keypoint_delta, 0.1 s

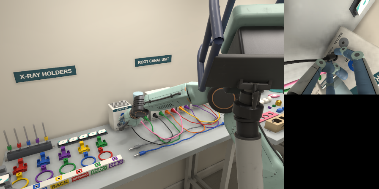R -86 515 910, -30 70 65, -31 -71 63, 31, tips 0 28 101, 21 3 143, -21 5 145. Base. Camera 553, -1 36 93, 100 2 0

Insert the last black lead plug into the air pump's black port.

R499500503501502498498496503t500501501i497518505m507505503 B500500500
